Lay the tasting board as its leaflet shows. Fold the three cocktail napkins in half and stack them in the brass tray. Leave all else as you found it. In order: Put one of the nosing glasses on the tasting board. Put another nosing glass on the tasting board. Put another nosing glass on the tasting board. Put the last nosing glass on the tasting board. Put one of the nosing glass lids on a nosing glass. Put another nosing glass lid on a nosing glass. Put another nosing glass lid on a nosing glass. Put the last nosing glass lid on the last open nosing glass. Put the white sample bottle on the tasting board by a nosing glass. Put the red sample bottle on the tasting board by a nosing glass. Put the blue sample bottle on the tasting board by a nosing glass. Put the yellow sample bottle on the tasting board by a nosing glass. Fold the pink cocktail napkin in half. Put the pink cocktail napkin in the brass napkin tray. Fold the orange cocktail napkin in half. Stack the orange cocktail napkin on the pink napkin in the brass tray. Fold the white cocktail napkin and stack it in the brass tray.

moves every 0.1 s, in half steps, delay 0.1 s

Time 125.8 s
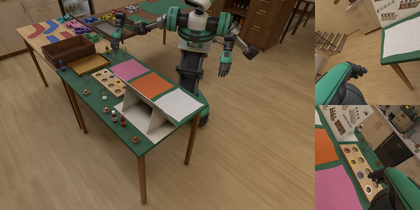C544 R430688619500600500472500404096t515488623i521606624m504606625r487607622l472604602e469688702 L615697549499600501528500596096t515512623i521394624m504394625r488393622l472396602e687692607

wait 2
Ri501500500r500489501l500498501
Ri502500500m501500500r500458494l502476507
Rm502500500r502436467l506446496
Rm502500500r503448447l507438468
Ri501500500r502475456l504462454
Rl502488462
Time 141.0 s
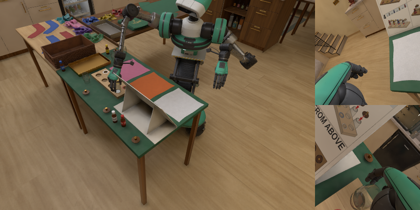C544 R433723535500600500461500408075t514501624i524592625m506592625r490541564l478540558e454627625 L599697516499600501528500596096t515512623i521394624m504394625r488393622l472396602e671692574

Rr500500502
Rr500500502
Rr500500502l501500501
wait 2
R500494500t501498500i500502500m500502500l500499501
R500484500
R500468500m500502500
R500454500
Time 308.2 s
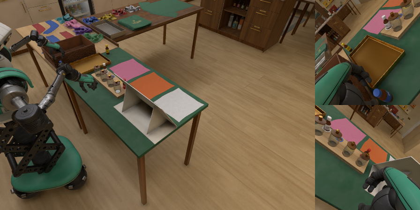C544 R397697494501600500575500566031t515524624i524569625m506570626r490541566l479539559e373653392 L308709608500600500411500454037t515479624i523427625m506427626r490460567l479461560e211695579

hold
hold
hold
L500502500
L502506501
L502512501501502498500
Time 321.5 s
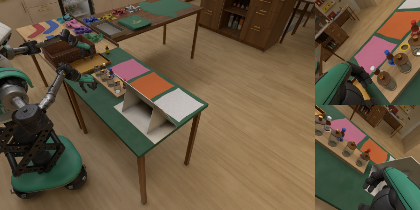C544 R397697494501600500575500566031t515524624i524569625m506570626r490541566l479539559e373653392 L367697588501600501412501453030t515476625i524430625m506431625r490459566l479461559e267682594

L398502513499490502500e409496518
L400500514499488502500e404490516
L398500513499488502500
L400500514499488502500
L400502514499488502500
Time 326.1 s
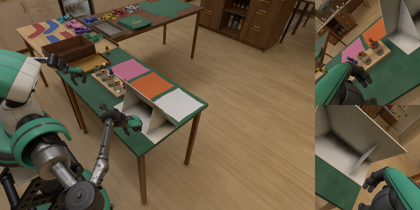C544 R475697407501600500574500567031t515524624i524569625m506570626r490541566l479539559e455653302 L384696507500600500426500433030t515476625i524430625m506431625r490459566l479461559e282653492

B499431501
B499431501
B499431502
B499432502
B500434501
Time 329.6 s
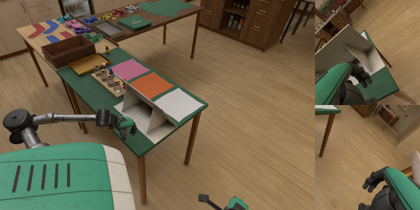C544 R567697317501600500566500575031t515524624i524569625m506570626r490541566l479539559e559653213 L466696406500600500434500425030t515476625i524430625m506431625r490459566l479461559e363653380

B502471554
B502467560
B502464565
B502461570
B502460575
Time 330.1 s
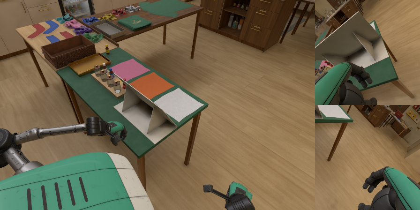C544 R572697333501600500547500588031t515524624i524569625m506570626r490541566l479539559e585653229 L453696396500600500453500412030t515476625i524430625m506431625r490459566l479461559e359653349

B503457579
B504455582
B504453585
B504453587
B504452589
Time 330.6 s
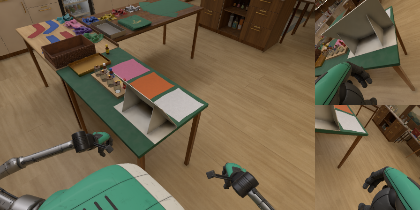C544 R572697354500600500519500598031t515524624i524569625m506570626r490541566l479539559e615653258 L440696380500600500480500402030t515476625i524430625m506431625r490459566l479461559e363653308

B504451590
B504451590
B504451590
B504451589
B503452588
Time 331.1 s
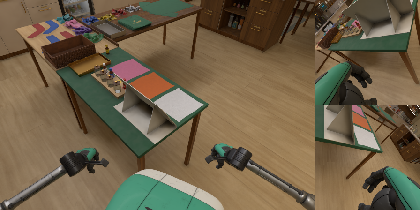C544 R566697374500600500491500600031t515524624i524569625m506570626r490541566l479539559e636653298 L432696361500600500509500400030t515476625i524430625m506431625r490459566l479461559e381653266

B503454585
B503455583
B503456579
B503459576
B503461571
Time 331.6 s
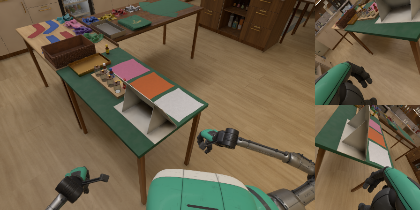C544 R555697391500600501462500592031t515524624i524569625m506570626r490541566l479539559e643653339 L430696340500600500538500407030t515476625i524430625m506431625r490459566l479461559e408653235

B503464566
B502467560
B501470555
B501473549
B501477542
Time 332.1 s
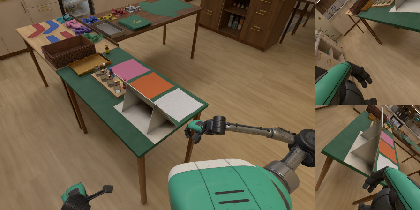C544 R542697403500600501441500581031t515524624i524569625m506570626r490541566l479539559e641653369 L433696323500600500558500419030t515476625i524430625m506431625r490459566l479461559e433653219

B501481535
B500484529
B500488521
B500493514
B500497506
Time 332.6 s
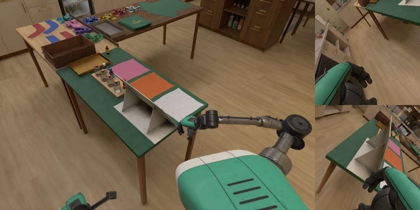C544 R537697406500600500434500575031t515524624i524569625m506570626r490541566l479539559e638653382 L435696318500600500565500424030t515476625i524430625m506431625r490459566l479461559e445653213

B500497502
B500495499
B500490500
B500486499
B500481500
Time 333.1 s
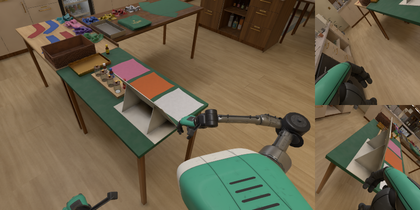C544 R538697408500600501434500575031t515524624i524569625m506570626r490541566l479539559e641653385 L437697318500600500566500425030t515476625i524430625m506431625r490459566l479461559e448653215

B500477499
B500472500
B500469500
B500465500
B500461499
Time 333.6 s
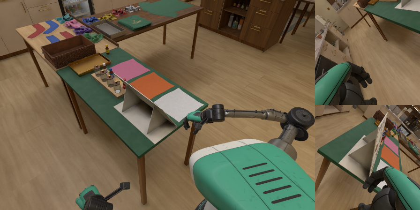C544 R548697417500600501434500575031t515524624i524569625m506570626r490541566l479539559e652653394 L447697328500600500566500425030t515476625i524430625m506431625r490459566l479461559e459653225

B500457499
B500453500
B500450500
B500447500
B500444499
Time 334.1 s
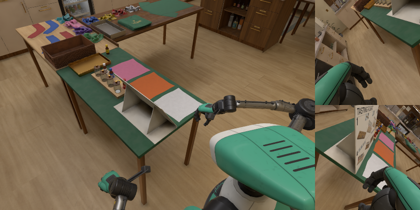C544 R568697434500600501434500575031t515524624i524569625m506570626r490541566l479539559e670653410 L467696345500600500566500425030t515476625i524430625m506431625r490459566l479461559e477653241

B500441500
B500439500
B500438500
B500436499
B500434499
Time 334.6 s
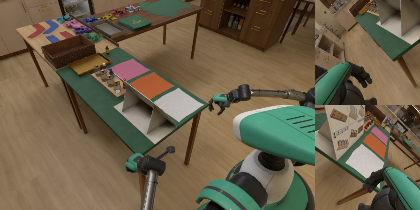C544 R589697453500600501434500575031t515524624i524569625m506570626r490541566l479539559e694653430 L488696364500600500566500425030t515476625i524430625m506431625r490459566l479461559e500653261

B500432499
B500431500
B500431500
B500431500
B500431499
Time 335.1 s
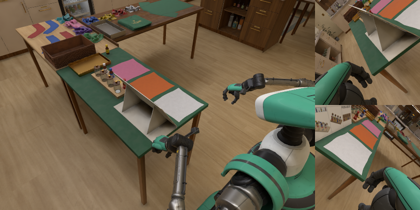C544 R618697478500600501434500575031t515524624i524569625m506570626r490541566l479539559e720653453 L516696389500600500565500424030t515476625i524430625m506431625r490459566l479461559e526653285

B500431499
B500431499
B500432500
B500433500
B500435500
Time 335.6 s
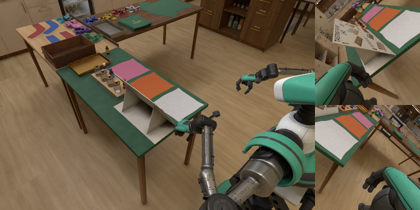C544 R642697499500600501434500575031t515524624i524569625m506570626r490541566l479539559e746653476 L540696410500600500565500424030t515476625i524430625m506431625r490459566l479461559e552653308

B500436500
B500438500
B500440499
B500443499
B500446499
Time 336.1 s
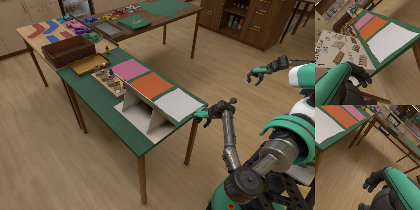C544 R666697520500600501434500576031t515524624i524569625m506570626r490541566l479539559e770653497 L564696431500600500565500424030t515476625i524430625m506431625r490459566l479461559e576653329

B500449500
B500452500
B500455500
B500459499
B500462500
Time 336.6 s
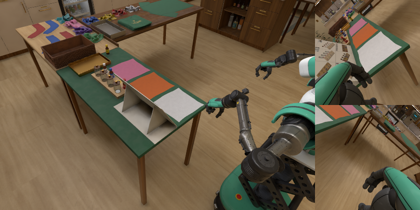C544 R685697536500600501435500576031t515524624i524569625m506570626r490541566l479539559e788653512 L583696448500600500565500424030t515476625i524430625m506431625r490459566l479461559e594653345

B500466500
B500470500
B500475499
B500479500
B500484500
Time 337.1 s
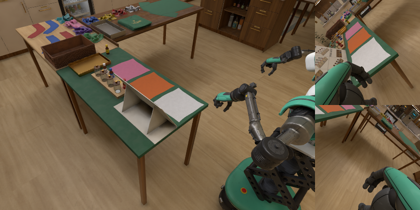C544 R697697547500600500435500576031t515524624i524569625m506570626r490541566l479539559e799653522 L595696458500600500565500424030t515476625i524430625m506431625r490459566l479461559e605653354

B500488500
B500492500
hold
B500498503
B500496509
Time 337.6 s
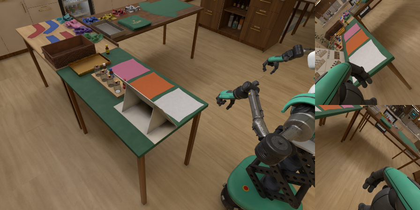C544 R701697550500600500435500576031t515524624i524569625m506570626r490541566l479539559e802653524 L598696461500600500565500424030t515476625i524430625m506431625r490459566l479461559e608653356

B500491517
B500487524
B500484531
B501481538
B501477545
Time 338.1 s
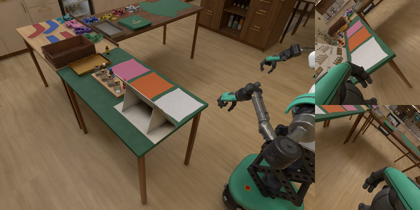C544 R694697552500600501428500569031t515524624i524569625m506570626r490541566l479539559e798653537 L601696454500600500572500430030t515476625i524430625m506431625r490459566l479461559e620653351

B501473551
B501470557
B502468562
B502465567
B503463572
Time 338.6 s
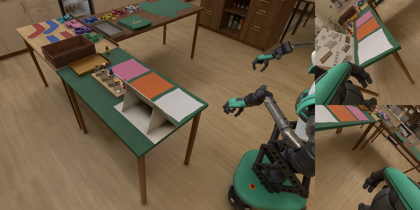C544 R680697556500600501415500553031t515524624i524569625m506570626r490541566l479539559e784653562 L608696441500600500585500447030t515476625i524430625m506431625r490459566l479461559e648653345

B503460577
B503458580
B503456583
B504456586
B504455588
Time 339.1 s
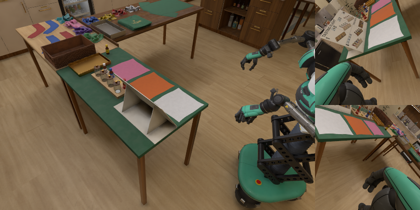C544 R661697557500600501405500530031t515524624i524569625m506570626r490541566l479539559e757653592 L621696428500600500595500470030t515476625i524430625m506431625r490459566l479461559e688653345

B504454589
B504453590
B504453591
B503453590
B503454589
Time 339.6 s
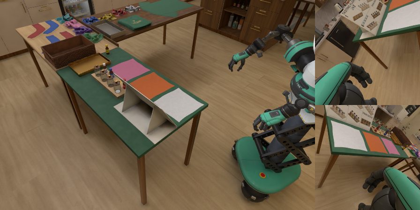C544 R638697552500600500400500498031t515524624i524569625m506570626r490541566l479539559e719653615 L641696417500600500600500501030t515476625i524430625m506431625r490459566l479461559e731653359

B504455587
B504456586
B503457583
B503459579
B503460575
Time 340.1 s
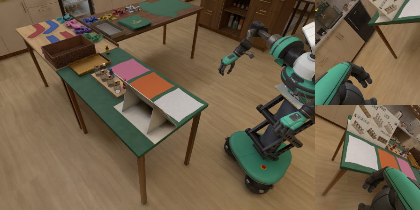C544 R619697540500600500405500468031t515524624i524569625m506570626r490541566l479539559e678653625 L662696412500600500595500531030t515476625i524430625m506431625r490459566l479461559e765653383

B502463571
B502465567
B502468561
B501471556
B501475550
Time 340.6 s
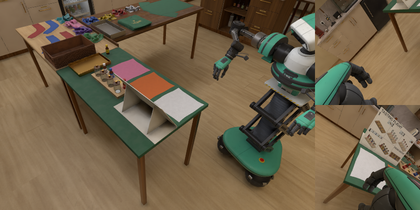C544 R607697527499600500415500447031t515524624i524569625m506570626r490541566l479539559e645653624 L679696413500600500585500553030t515476625i524430625m506431625r490459566l479461559e786653409

B501478543
B501481536
B500484530
B500488523
B500492515
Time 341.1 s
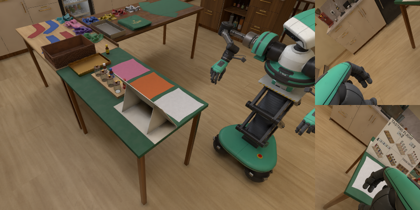C544 R602697519500600500423500436031t515524624i524569625m506570626r490541566l479539559e628653620 L689696415500600500577500564030t515476625i524430625m506431625r490459566l479461559e794653424

B500496508
hold
hold
hold
hold
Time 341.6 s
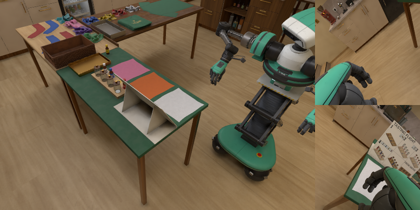C544 R602697517499600500425500434031t515524624i524569625m506570626r490541566l479539559e626653619 L691696416500600500576500566030t515476625i524430625m506431625r490459566l479461559e795653426

hold
B500499500
B501496500
B502491500
B502486500
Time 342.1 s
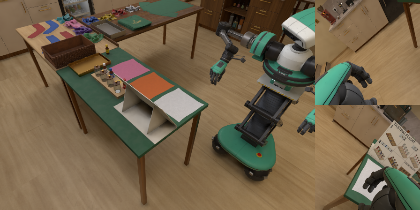C544 R601696518499600500425500434031t515524624i524569625m506570626r490541566l479539559e625653620 L690697416500600500576500566030t515476625i524430625m506431625r490459566l479461559e794653427

B503481500
B504476500
B505471500
B505467500
B506463499
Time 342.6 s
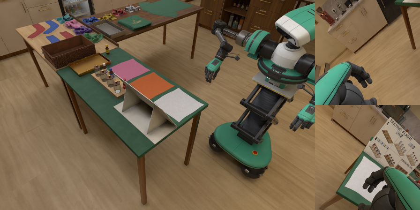C544 R590697526499600500425500434031t515524624i524569625m506570626r490541566l479539559e615653628 L679697425500600500576500566030t515476625i524430625m506431625r490459566l479461559e784653435

B507459499
B508454499
B508450500
B509447500
B510444500
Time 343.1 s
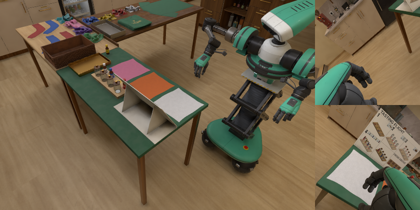C544 R574697540499600500425500434031t515524624i524569625m506570626r490541566l479539559e596653644 L663697438500600500576500565030t515476625i524430625m506431625r490459566l479461559e765653450

B510440499
B510437499
B511435499
B511432499
B511430499
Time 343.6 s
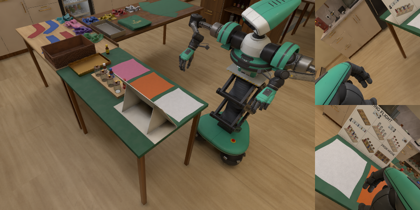C544 R549697561499600500424500434031t515524624i524569625m506570626r490541566l479539559e571653665 L638696459500600500576500565030t515476625i524430625m506431625r490459566l479461559e739653471

B512428499
B513427500
B513425500
B512425499
B512424499
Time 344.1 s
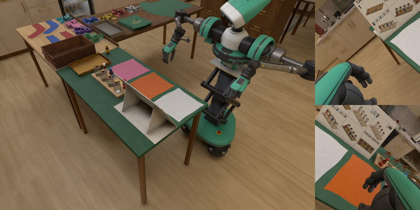C544 R520697585499600500424500435031t515524624i524569625m506570626r490541566l479539559e542653689 L608697483500600500576500565030t515476625i524430625m506431625r490459566l479461559e710653495

B513423499
B513423499
B513424499
B513425499
B513425499
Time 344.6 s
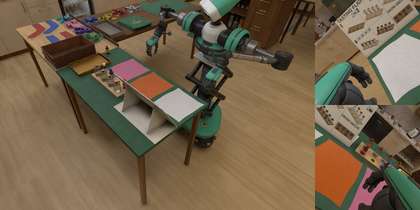C544 R486697613499600500424500435031t515524624i524569625m506570626r490541566l479539559e512653715 L574696511500600500576500565030t515476625i524430625m506431625r490459566l479461559e679653520

B512427499
B512428500
B511430500
B511432499
B511435499
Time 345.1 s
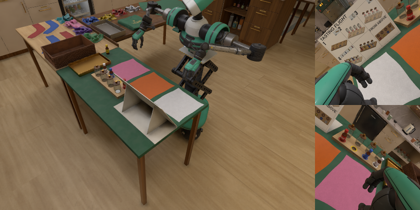C544 R458697637500600500424500435031t515524624i524569625m506570626r490541566l479539559e484653739 L546696534500600500576500565030t515476625i524430625m506431625r490459566l479461559e651653543

B511437499
B510440500
B509444499
B509447500
B508451499
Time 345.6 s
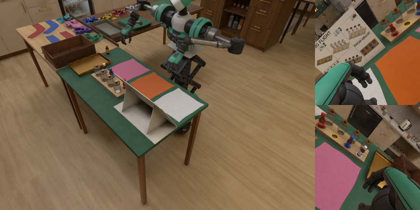C544 R435697657500600500424500435031t515524624i524569625m506570626r490541566l479539559e461653758 L522696554500600500577500564030t515476625i524430625m506431625r490459566l479461559e627653562

B508454500
B507459499
B506463500
B505467500
B505471500
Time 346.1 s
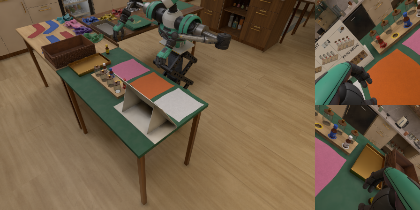C544 R420697670500600500424500435031t515524624i524569625m506570626r490541566l479539559e445653772 L507696566500600500577500564030t515476625i524430625m506431625r490459566l479461559e611653576

B504476499
B503481499
B502486500
B502491500
hold
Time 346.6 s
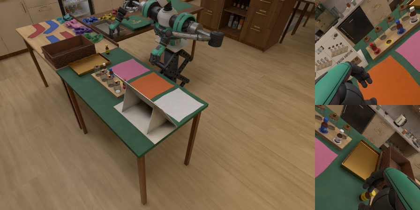C544 R412697677500600500424500435031t515524624i524569625m506570626r490541566l479539559e438653778 L499696573500600500577500564030t515476625i524430625m506431625r490459566l479461559e604653582

hold
hold
hold
hold
hold
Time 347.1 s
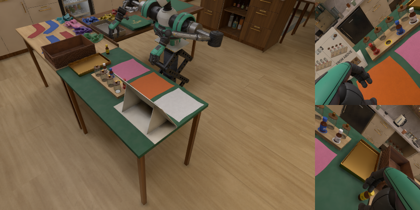C544 R412697677499600500424500435031t515524624i524569625m506570626r490541566l479539559e438653778 L499696573500600500577500564030t515476625i524430625m506431625r490459566l479461559e603653582

R496500500t500497500i500504500m500503500
R493500501500502500500
R484502501500504500500i500503500
R477504502500506500500
R465506503500506500500
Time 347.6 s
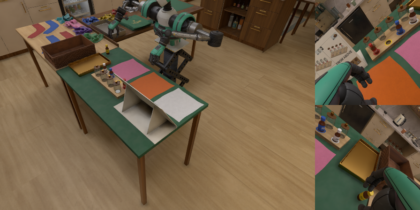C544 R409697677499600500423500437037t515521624i524573625m506573626r490541566l479539559e437653778 L499696573500600500577500564030t515476625i524430625m506431625r490459566l479461559e603653582

R458506504500508500500
R451508505500510500500
R448510506500510500500
R446514505500512500500
R449518504500512500500
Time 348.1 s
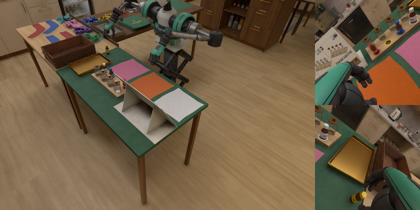C544 R398699678500600500418500443037t515521624i524573625m506573626r490541566l479539559e435657775 L499696573500600500577500564030t515476625i524430625m506431625r490459566l479461559e603653582

R461528503500508500500
R471534504
R483534503
R493528501
R497520501
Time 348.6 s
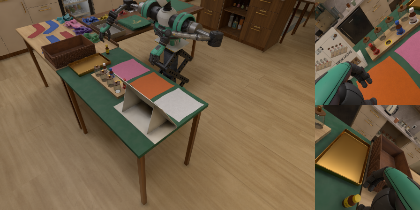C544 R390707678500600500415500447037t515521624i524573625m506573626r490541566l479539559e434660774 L499696573500600500577500564030t515476625i524430625m506431625r490459566l479461559e603653582

R497512501
hold
hold
hold
R501502498
R501506498
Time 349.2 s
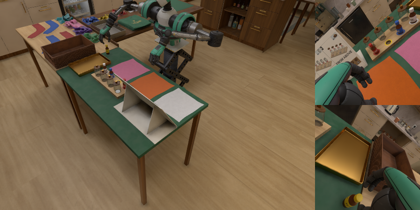C544 R389709678500600500415500447037t515521624i524573625m506573626r490541566l479539559e434660774 L499696573500600500577500564030t515476625i524430625m506431625r490459566l479461559e603653582

R499512497
R498516499
R498522499
R500524500
R501522498
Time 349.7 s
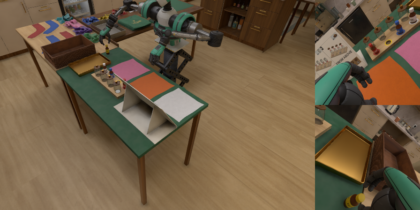C544 R389713678500600500415500447037t515521624i524573625m506573626r490541566l479539559e433662774 L499696573500600500577500564030t515476625i524430625m506431625r490459566l479461559e603653582

R501520498
R500514500
R500508500
hold
R500502500
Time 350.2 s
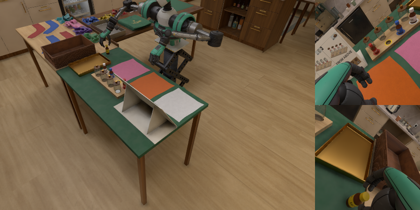C544 R389717678500600500415500447037t515521624i524573625m506573626r490541566l479539559e433663773 L499696573500600500577500564030t515476625i524430625m506431625r490459566l479461559e603653582

hold
R500500500500502500500
R500498500
hold
hold
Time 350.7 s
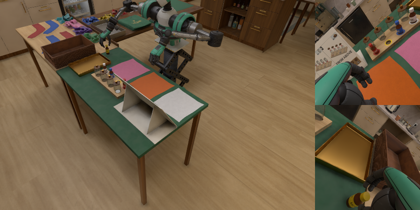C544 R389717678500600500415500448037t515521624i524573625m506573626r490541566l479539559e433663773 L499696573500600500577500564030t515476625i524430625m506431625r490459566l479461559e603653582

hold
Rt500505500i500495500m500494500
hold
Rt500505500i500495500m500494500
Rt500504500i500495500m500494500
Rt500504500i500495500m500494500
Rt500504500i500495500m500494500
